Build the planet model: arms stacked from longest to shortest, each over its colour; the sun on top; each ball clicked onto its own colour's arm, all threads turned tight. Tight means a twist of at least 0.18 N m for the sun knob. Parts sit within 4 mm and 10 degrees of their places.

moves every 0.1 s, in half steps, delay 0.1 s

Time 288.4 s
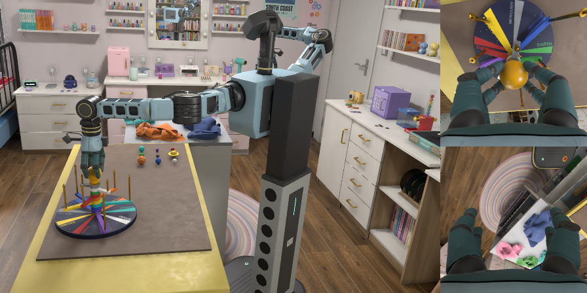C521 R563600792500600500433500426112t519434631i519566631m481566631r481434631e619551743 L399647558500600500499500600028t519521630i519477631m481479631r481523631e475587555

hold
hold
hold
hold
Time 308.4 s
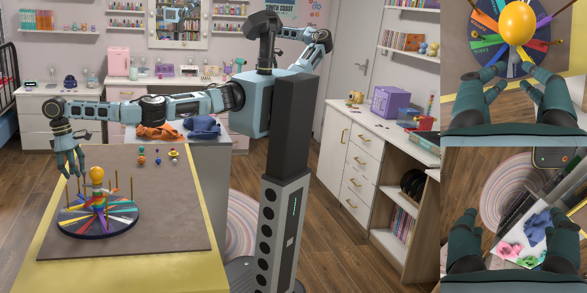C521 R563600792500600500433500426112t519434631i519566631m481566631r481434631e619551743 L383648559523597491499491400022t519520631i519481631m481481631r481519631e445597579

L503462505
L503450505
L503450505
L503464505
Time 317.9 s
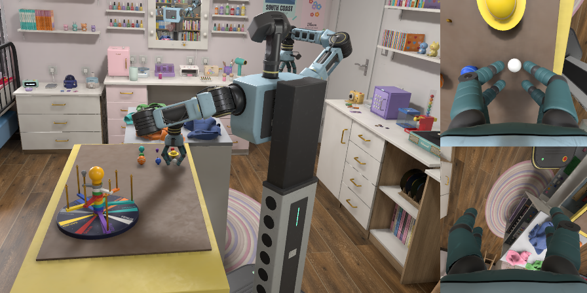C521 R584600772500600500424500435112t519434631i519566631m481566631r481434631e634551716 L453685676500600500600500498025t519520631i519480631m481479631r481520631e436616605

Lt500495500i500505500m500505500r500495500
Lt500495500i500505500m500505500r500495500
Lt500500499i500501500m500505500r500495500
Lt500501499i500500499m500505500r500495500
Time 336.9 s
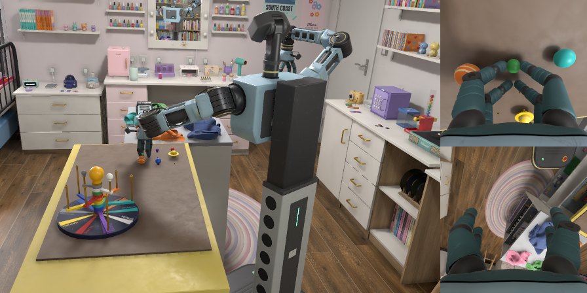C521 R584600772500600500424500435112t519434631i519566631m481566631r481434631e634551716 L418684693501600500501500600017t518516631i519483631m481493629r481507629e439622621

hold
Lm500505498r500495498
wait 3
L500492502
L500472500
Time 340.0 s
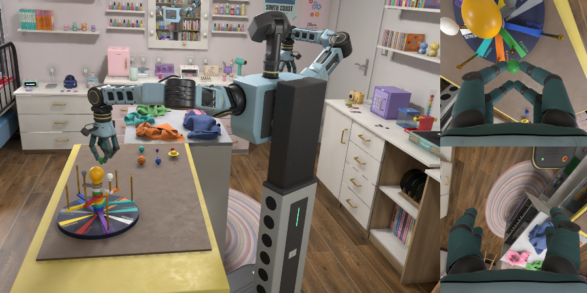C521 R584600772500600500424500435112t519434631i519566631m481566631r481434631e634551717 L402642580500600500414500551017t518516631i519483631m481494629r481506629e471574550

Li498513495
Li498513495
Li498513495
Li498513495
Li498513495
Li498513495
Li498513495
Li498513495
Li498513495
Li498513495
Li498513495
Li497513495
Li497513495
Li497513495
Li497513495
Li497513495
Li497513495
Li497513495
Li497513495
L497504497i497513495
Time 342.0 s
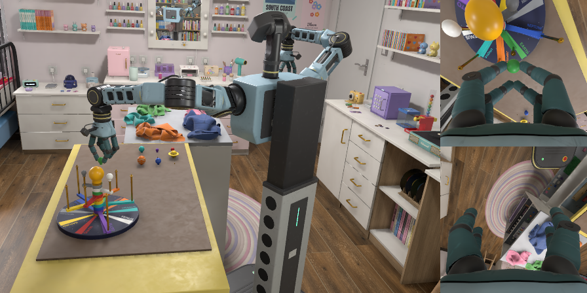C521 R584600772500600500424500435112t519434631i519566631m481566631r481434631e634551717 L402642580500600500414500551017t518516631i519483631m481494629r481506629e471574550

L494510492500498502500i497513495
L494516490i497513495
L496516493i497513495
L499516498i497513495
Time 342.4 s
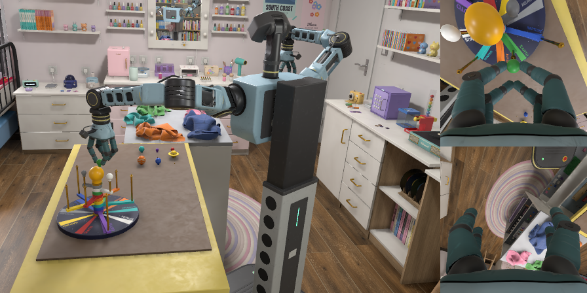C521 R584600772500600500424500435112t519434631i519566631m481566631r481434631e634551717 L401644578500600500414500550017t518516631i519483631m481494629r481506629e471574550

L500512502i497513495
L501510504t501493498i497513495
L499506504i497513495
Li497513495
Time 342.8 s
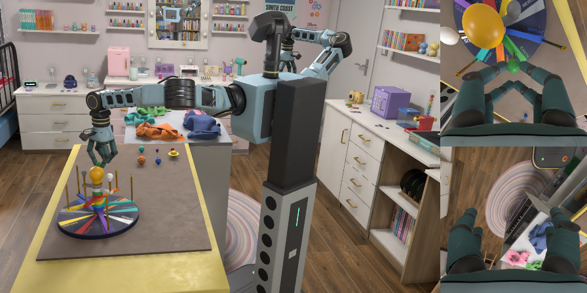C521 R584600772500600500424500435112t519434631i519566631m481566631r481434631e634551717 L401646577500600500413500550017t519516631i519483631m481494629r481506629e470575550

Li497513495
Li497513495
Lt500489496i497518492m500510495r500490495
L499504506496500493500t500479490i497532482m500523485r500476485
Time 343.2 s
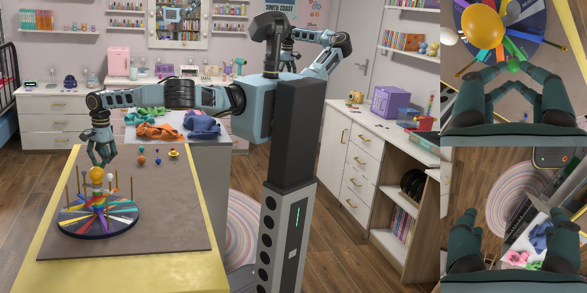C521 R584600772500600500424500435112t519434631i519566631m481566631r481434631e634551717 L401646577500600500413500550016t519516631i519483631m481494629r481506629e470575550

L497508505493500486500t499469481i498544466m500535470r500464470
L497514505t499468480i498546464m500537468r500463468
L497520505498502493500i498546464r500464468
L499526504t500470482i498546464m500536468
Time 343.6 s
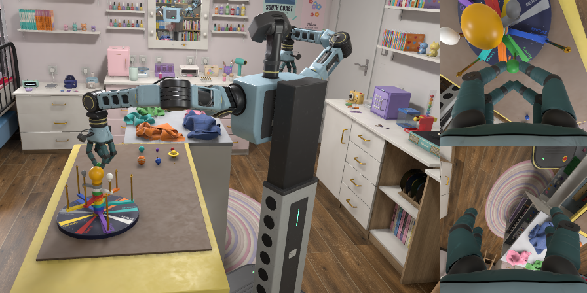C521 R584600772500600500424500435112t519434631i519566631m481566631r481434631e634551717 L401647577506600497414507550014t519513630i519483631m481495628r481504628e466576552

L499530504i498546463
L499532504t500469481i500546465
L497534503
hold
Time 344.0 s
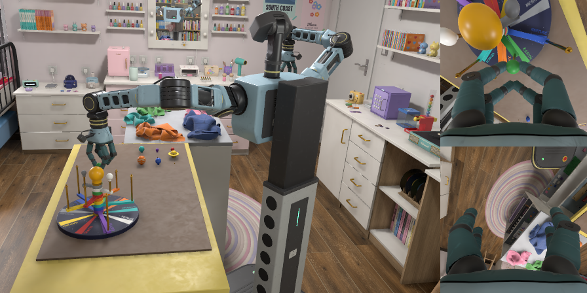C521 R585600772500600500424500435112t519434631i519566631m481566631r481434631e634551717 L401648578505600496414506550014t519513629i519484630m481495628r481504628e466576552

L499528504
L499520504
L499510504
L501502504
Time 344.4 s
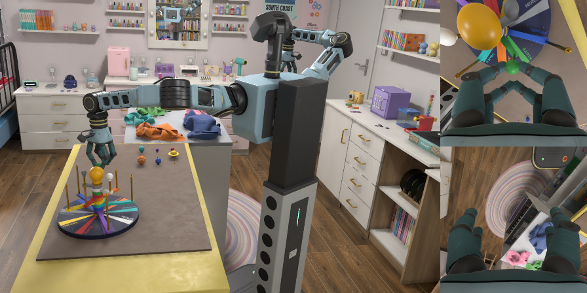C521 R584600772500600500424500435112t519434631i519566631m481566631r481434631e633551717 L401647578505600496414507550014t519513629i519483630m481495628r481504628e465576552

L501496504
L501496504
hold
hold
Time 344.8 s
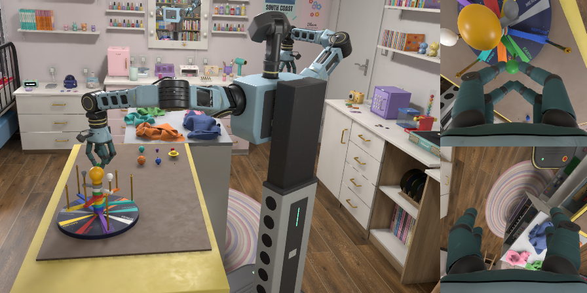C521 R584600772500600500424500435112t519434631i519566631m481566631r481434631e634551717 L401647578506600497414507551014t519513629i519483630m481495628r481504628e466576552

Lt500476487i500538476m500529478r500471477
L501498504t500491497i500515495m500511494r500489494
Lt500501500i500499500m500499500r500501500
Lt500503500i500497500m500497500r500503500
Lt500504500i500495500m500495500r500505500
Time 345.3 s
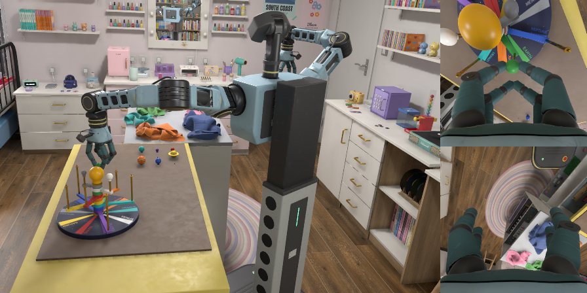C521 R584600772500600500424500435112t519434631i519566631m481566631r481434631e634551717 L401647578506600497414507551018t519515630i519481631m481493629r481506629e466576552

Lt500507500i500494499m500489501r500512501
Lt500506501i500495500m500488502r500512502
Lt500503501i500501500m500490502r500511502
Lm500493502
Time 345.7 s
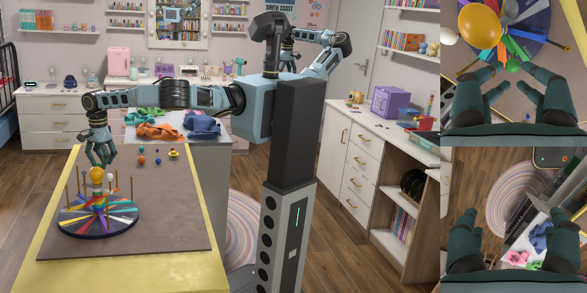C521 R584600772500600500424500435112t519434631i519566631m481566631r481434631e634551717 L401647578506600497414507551031t519522630i519475631m481483630r481517630e466576552

Lm500496501
Li500501500
Lt500501500
L501496502r500501500
L501480502
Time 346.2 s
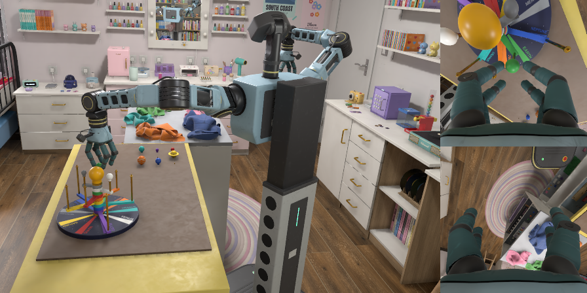C521 R584600772500600500424500435112t519434631i519566631m481566631r481434631e634551716 L401647578506600497414507551028t519522631i519478631m481478631r481522631e466576552

L501456504
L501430513500502500500
L504418524500506500500i500499500m500498500r500501500e505500497
L510436550500514500500e498506500
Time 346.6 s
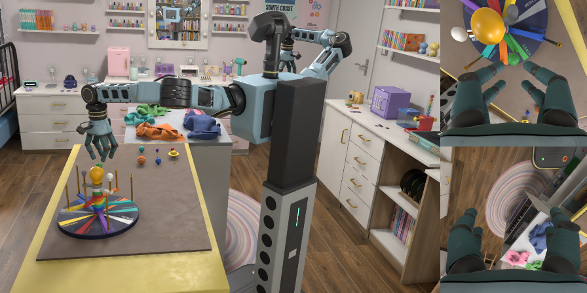C521 R584600772500600500424500435112t519434631i519566631m481566631r481434631e634551717 L401636579506600497415506552029t519523631i519478631m481478631r481522631e468574552

L517470579502524500500t500502500i500498500m500498500r500502500e486510505
L522510609502532500500
L525538628504538501500t500503500i500497500m500498500r500503500
L527554637504540501500i500498500m500498500
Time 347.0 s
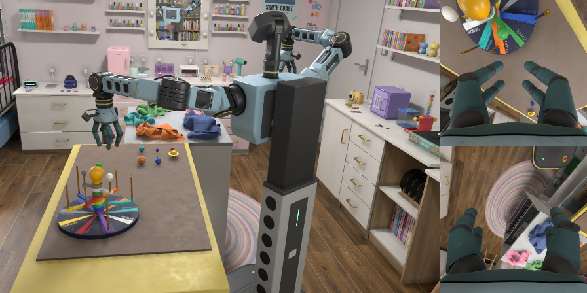C521 R584600772500600500424500435112t519434631i519566631m481566631r481434631e634551717 L404635595505600497425505566033t519525631i519476631m481476631r481524631e463576553

L528562639504542501500t500502500i500497500m500497500r500503500
L530562642504542501500
L530562642504544501500t500502500i500498500m500497500r500502500
L530562642504544501500m500498500
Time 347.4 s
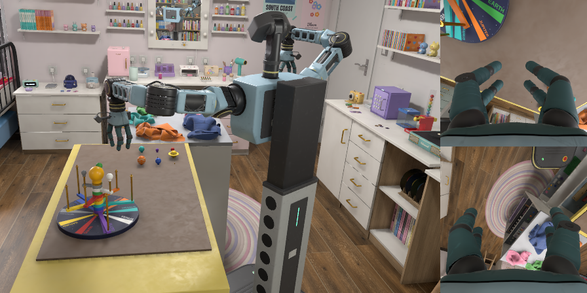C521 R584600772500600500424500435112t519434631i519566631m481566631r481434631e634551716 L409645619503600498444504583038t519527631i519473631m481473631r481527631e452585561

L530564642504542501500t500503500i500498500m500498500r500502500
L530564642504542501500i500498500r500502500
L528562641503542503500i500497500m500498500r500503500
L528562641503542503500i500498500r500502500
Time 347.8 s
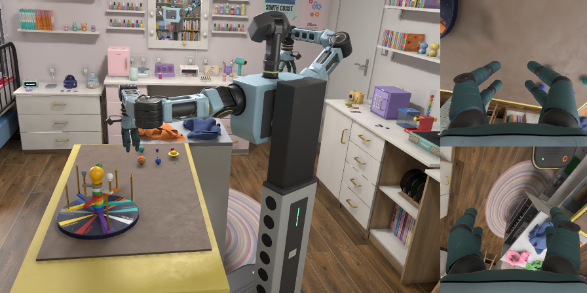C521 R584600772500600500424500435112t519434631i519566631m481566631r481434631e634551716 L415656643503600498467503595042t519529631i519471631m481471631r481529631e441601575

L528562639503542503500e468574601
L528564633503540503500
L525562620503538503500
L519554594503528503500
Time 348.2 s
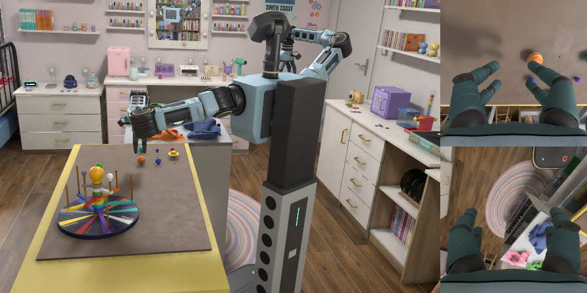C521 R584600772500600500424500435112t519434631i519566631m481566631r481434631e634551716 L419667666501600499491501600043t519530631i519470631m481470631r481530631e436614594

L513542563501520502500
L506526534501510502500
L504514517
L500508508
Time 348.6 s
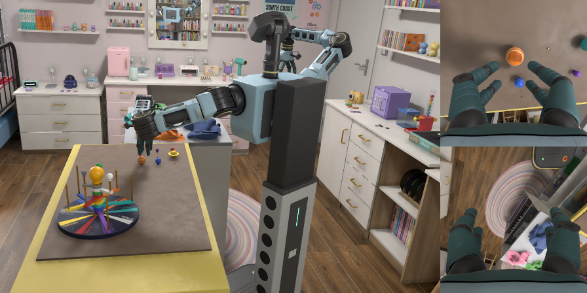C521 R584600772500600500424500435112t519434631i519566631m481566631r481434631e634551716 L421672674500600500500500600043t519530631i519470631m481470631r481530631e436617601

hold
hold
hold
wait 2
L501514502500502500500
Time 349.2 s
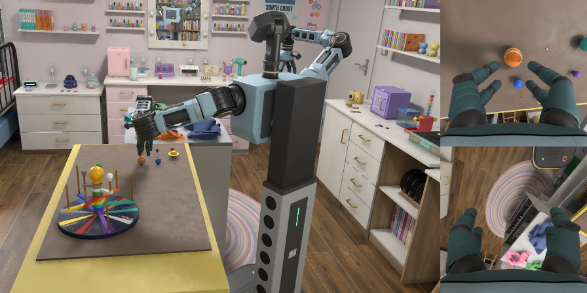C521 R584600772500600500424500435112t519434631i519566631m481566631r481434631e634551716 L421673675500600500500500600043t519530631i519470631m481470631r481530631e437617601

L500526502
L500540502
L500546502500502500500
L501542502
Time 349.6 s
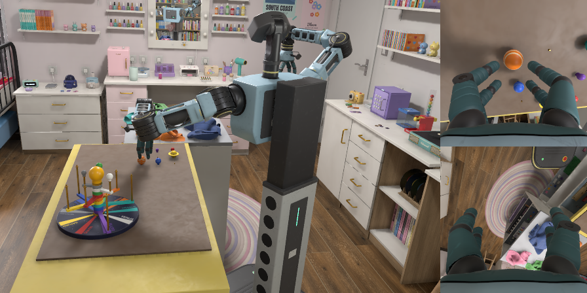C521 R584600772500600500424500435112t519434631i519566631m481566631r481434631e634551716 L421678675500600500501500600043t519530631i519470631m481470631r481530631e437619601

L501532502
L501520502
hold
L499506504
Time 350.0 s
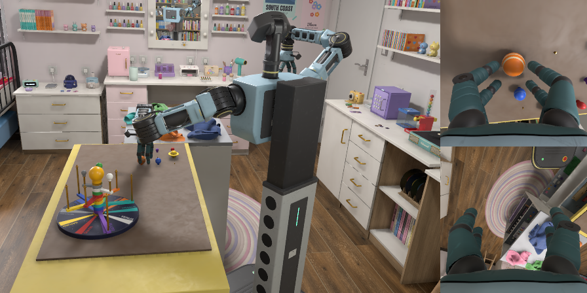C521 R584600772500600500424500435112t519434631i519566631m481566631r481434631e634551716 L421682674500600500502500600043t519530631i519470631m481470631r481530631e438620602

hold
hold
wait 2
Lt500488500i500512500m500512500r500488500
hold
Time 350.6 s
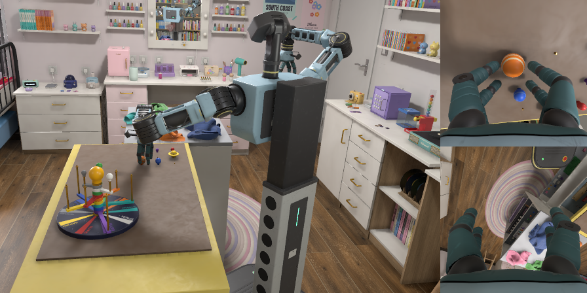C521 R584600772500600500424500435112t519434631i519566631m481566631r481434631e634551716 L421683675500600500502500600043t519529631i519470631m481470631r481530631e438621602

Lt500489500i500512500m500511500r500488500
Lt500499499i500504499m500501499r500499499
Lt500497498i500509497m500504498r500497498
L500502502t499495497i500512495m500506497r500495497
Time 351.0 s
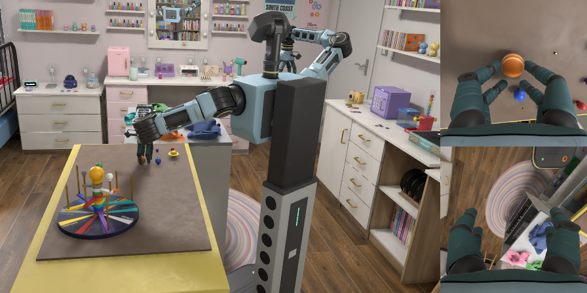C521 R584600772500600500424500435112t519434631i519566631m481566631r481434631e634551716 L421683675500600500502500600032t519523632i519475632m481481631r481519631e438621602

Lt500493498i500511496
Lt500490498i500513496m500507498r500493498
Li500513497m500504499
Lr500497500
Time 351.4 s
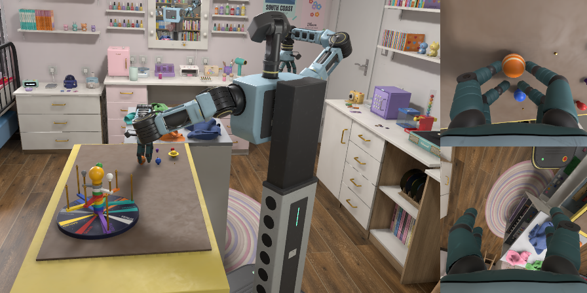C521 R584600772500600500424500435112t519434631i519566631m481566631r481434631e634551716 L421683675500600500502500600031t519523631i519476631m481488628r481513628e438621602

hold
hold
L501490502
L501472502
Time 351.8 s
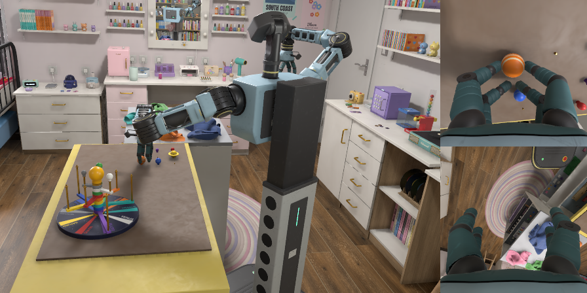C521 R584600772500600500424500435112t519434631i519566631m481566631r481434631e634551716 L421683675500600500502500600031t519522631i519475631m481489628r481511628e438620602

L500442498500498502500
L499414489498494500500
L499404463498482500500
L498412429498464500500
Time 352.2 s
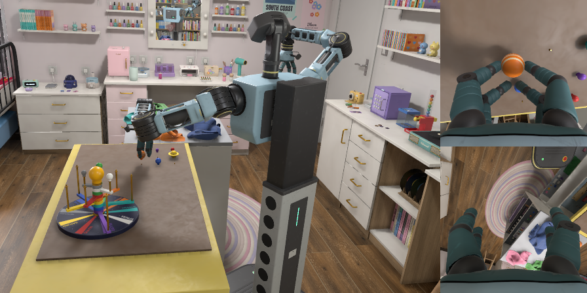C521 R584600772500600500424500435112t519434631i519566631m481566631r481434631e634551716 L421671673500600500499500600031t519522631i519475631m481489628r481511628e436616599

L498430396500450500500
L496448373500442498500
L496458363499442498500
L497462359499444498500
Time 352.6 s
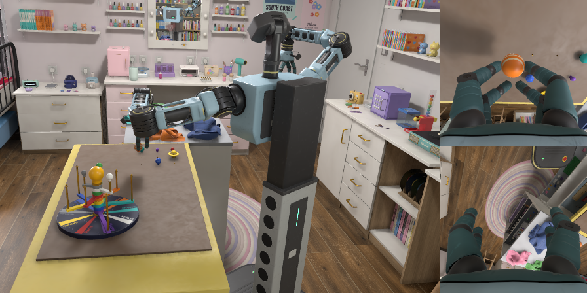C521 R584600772500600500424500435112t519434631i519566631m481566631r481434631e634551716 L420659654499600501471499596031t519522631i519475631m481489628r481511628e440604578

L497464359499450498500
L497464359499454498500
L495464358499458498500e599388414
L496462356498462500500
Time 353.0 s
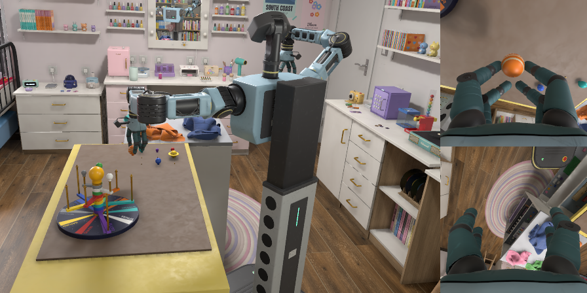C521 R584600772500600500424500435112t519434631i519566631m481566631r481434631e634551716 L420653629500600501444499583031t519522631i519475631m481489628r481511628e453583560

L496464356498468500500
L496464356499472498500
L497466361499478498500
L497468369498484500500
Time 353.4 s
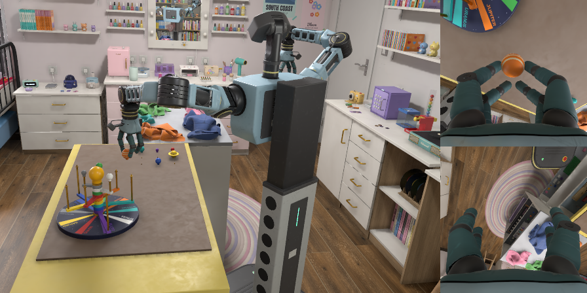C521 R584600772500600500424500435112t519434631i519566631m481566631r481434631e634551716 L419646604500600501429499570031t519522631i519475631m481489628r481511628e472571551

L498476388498488500500e572482477
L497484417
L497492448498496500500
L498498475
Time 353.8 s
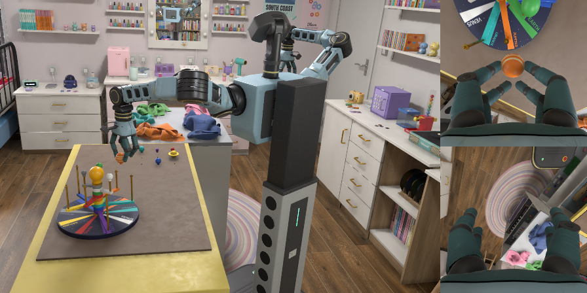C521 R584600772500600500424500435112t519434631i519566631m481566631r481434631e634551717 L418642585500600501424499565031t519522631i519475631m481489628r481511628e482568548

L500500492
L500500498
hold
hold
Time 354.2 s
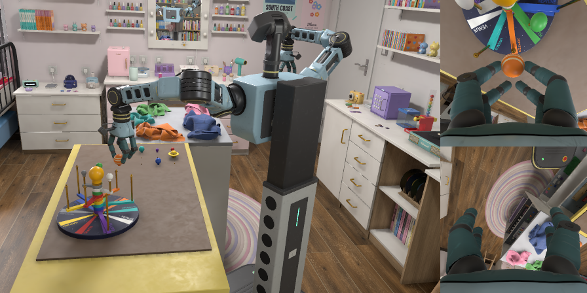C521 R584600772500600500424500435112t519434631i519566631m481566631r481434631e634551717 L418642582500600500424500565031t519522631i519475631m481489628r481511628e483568547

hold
hold
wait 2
L494506499
L489514495498500500500
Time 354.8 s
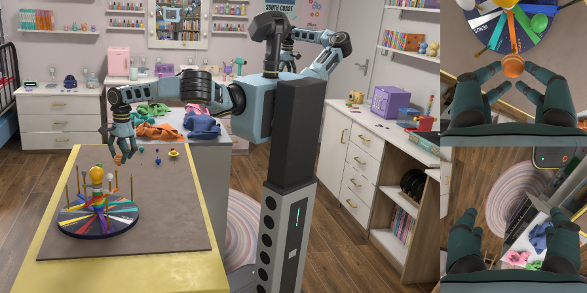C521 R584600772500600500424500435112t519434631i519566631m481566631r481434631e634551717 L418642582500600500424500565031t519522631i519475631m481489628r481511628e482568547

L487518495
L489518495
L494516499
L498514501
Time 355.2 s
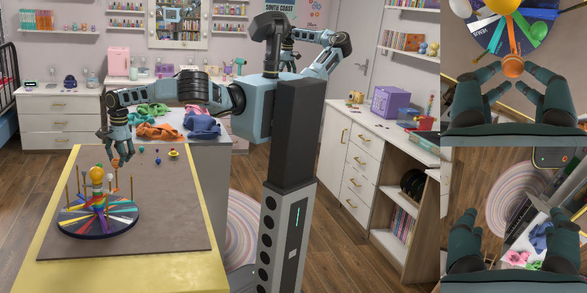C521 R584600772500600500424500435112t519434631i519566631m481566631r481434631e634551717 L416645580500600500424500565031t519522631i519475631m481489628r481511628e480569548

L501510504
hold
hold
hold
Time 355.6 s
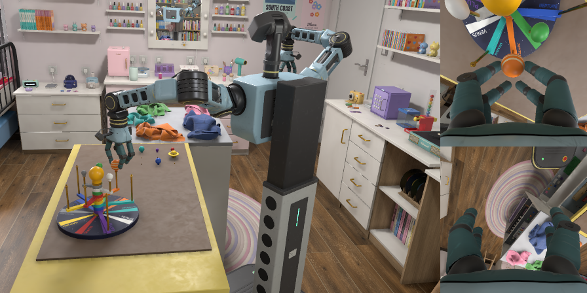C521 R584600772500600500424500435112t519434631i519566631m481566631r481434631e634551717 L416646580500600500424500565030t519522631i519475631m481489628r481511628e480569548

L499506504t500484494i499527489m500512494r500488494
L499510504t500473487i499542476m500527483r500474483
L499516504t500467482i499550466m500532475r500468475
L499522504t500468483i499549467m500527479r500472479
L499528504
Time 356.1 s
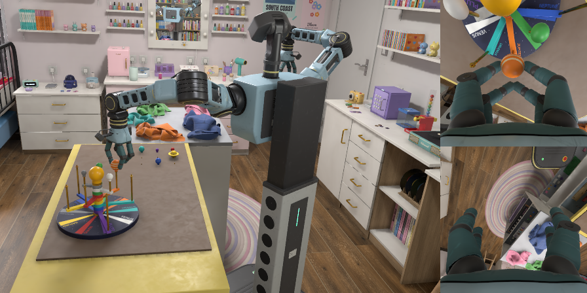C521 R584600772500600500424500435112t519434631i519566631m481566631r481434631e634551717 L416647580500600499424500565028t519520630i519476631m481496625r481505625e479569548

L499532504t499468483m500527479
L499534504r500472478
L499534504
hold
